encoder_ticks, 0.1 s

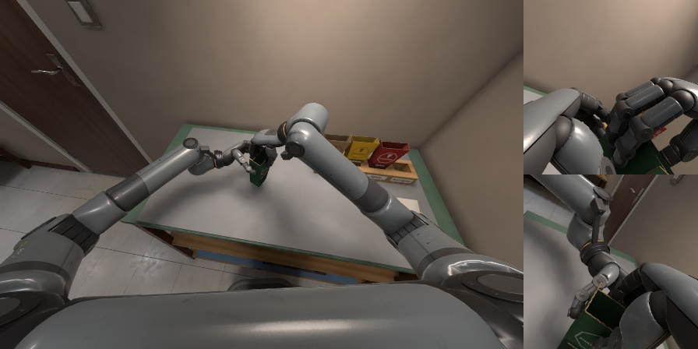R joints 28 34 -33 123 49 -76 8, 507 -17 186, 0 11 -99, 59 80 9, 33, tips 17 18 124, 25 68 125, 6 67 125, -14 67 121. L joints 32 46 -43 95 138 -35 -2, 532 -18 168, -39 -91 -14, -92 40 -3, 82, tips 16 17 118, 27 -86 126, 6 -77 126, -15 -76 121. Torso joints 666. Base. Camera 123 -3 631, 59 -2 -81, -4 -100 0
2361,2433,1675,3452,2607,1181,2135,33,17,18,124,25,68,125,6,67,125,-14,67,121,2407,2568,1559,3126,3616,1648,2028,82,16,17,118,27,-86,126,6,-77,126,-15,-76,121,666,0,0,2048

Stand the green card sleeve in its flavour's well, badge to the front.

2361,2433,1675,3452,2607,1181,2135,16,17,21,124,25,64,125,6,66,125,-14,65,121,2407,2568,1559,3126,3616,1647,2028,80,16,16,118,28,-86,126,6,-75,126,-15,-76,121,666,0,0,2048
